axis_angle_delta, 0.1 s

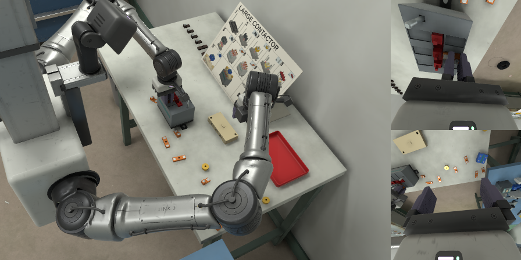R 547 -167 303, 0 0 -100, 0 -100 0, 94. L 448 173 105, 1 -4 -100, -100 -2 -1, 11. Base. Camera 40 -660 1188, 33 49 -81, 89 -45 9

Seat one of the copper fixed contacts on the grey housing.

right position: 0.0 0.0 0.0
left position: -0.1 -0.1 -0.2; rotation: -0.18 0.98 -0.09 0.4; gripper: 0.0
base: 0.0 0.0 0.0
